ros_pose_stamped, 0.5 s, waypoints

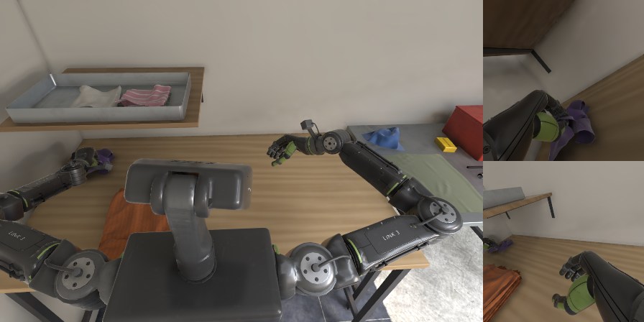R 461 -213 216, -7 70 -71, 100 9 -1, 38, tips 15 20 124, 21 73 126, 4 74 126, -13 74 122, -27 76 109. L 630 487 72, 52 13 -84, -82 -21 -54, 0, tips 15 -49 120, 20 -57 125, 4 -55 124, -13 -52 122, -28 -54 110. Base. Camera -214 -59 777, 76 -5 -65, -6 -100 1
right_pose: {position: {x: 0.4612, y: -0.2135, z: 0.2164}, orientation: {x: -0.625, y: -0.681, z: -0.254, w: 0.285}}
right_gripper: {position: 0.0381}
right_thumb: {thumb_x: 0.0150, thumb_y: 0.0200, thumb_z: 0.1244}
right_index: {index_x: 0.0210, index_y: 0.0727, index_z: 0.1256}
right_middle: {middle_x: 0.0037, middle_y: 0.0736, middle_z: 0.1255}
right_ring: {ring_x: -0.0126, ring_y: 0.0740, ring_z: 0.1220}
right_little: {little_x: -0.0271, little_y: 0.0759, little_z: 0.1093}
left_pose: {position: {x: 0.6304, y: 0.4873, z: 0.0722}, orientation: {x: -0.758, y: 0.590, z: -0.170, w: 0.221}}
left_gripper: {position: 0.0000}
left_thumb: {thumb_x: 0.0150, thumb_y: -0.0490, thumb_z: 0.1204}
left_index: {index_x: 0.0203, index_y: -0.0575, index_z: 0.1253}
left_middle: {middle_x: 0.0041, middle_y: -0.0552, middle_z: 0.1238}
left_ring: {ring_x: -0.0128, ring_y: -0.0520, ring_z: 0.1218}
left_little: {little_x: -0.0276, little_y: -0.0539, little_z: 0.1096}
base: {forward: 0.0000, left: 0.0000, turn_left: 0.000}

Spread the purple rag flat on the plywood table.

right_pose: {position: {x: 0.4612, y: -0.2134, z: 0.2170}, orientation: {x: -0.625, y: -0.681, z: -0.255, w: 0.285}}
right_gripper: {position: 0.0379}
right_thumb: {thumb_x: 0.0148, thumb_y: 0.0195, thumb_z: 0.1244}
right_ring: {ring_x: -0.0126, ring_y: 0.0748, ring_z: 0.1220}
right_little: {little_x: -0.0271, little_y: 0.0757, little_z: 0.1093}
left_pose: {position: {x: 0.6428, y: 0.4136, z: 0.0749}, orientation: {x: -0.757, y: 0.595, z: -0.165, w: 0.213}}
left_thumb: {thumb_x: 0.0180, thumb_y: -0.0669, thumb_z: 0.1104}
left_index: {index_x: 0.0196, index_y: -0.0402, index_z: 0.1181}
left_middle: {middle_x: 0.0042, middle_y: -0.0510, middle_z: 0.1215}
left_ring: {ring_x: -0.0128, ring_y: -0.0528, ring_z: 0.1216}
left_little: {little_x: -0.0276, little_y: -0.0543, little_z: 0.1096}
